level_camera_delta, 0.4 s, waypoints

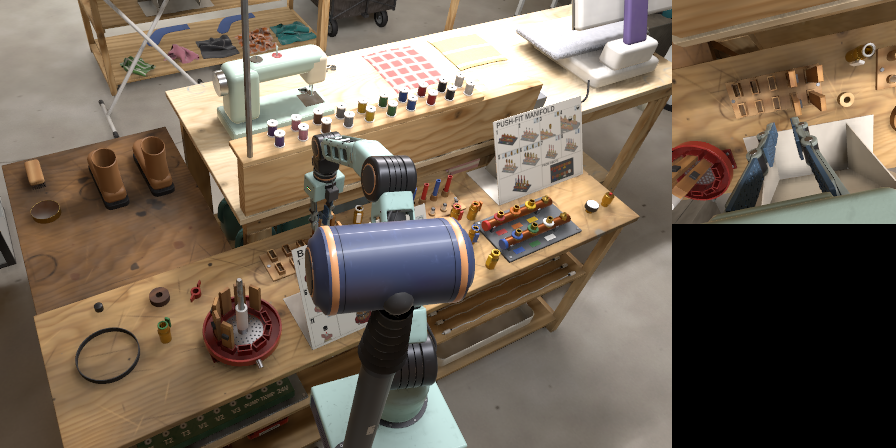R 52 1192 1137, 0 100 0, 84 0 54, 26. Base. Camera 1378, 6 72 69, 100 -8 0

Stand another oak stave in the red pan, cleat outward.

R520555527501508500503 B500500500
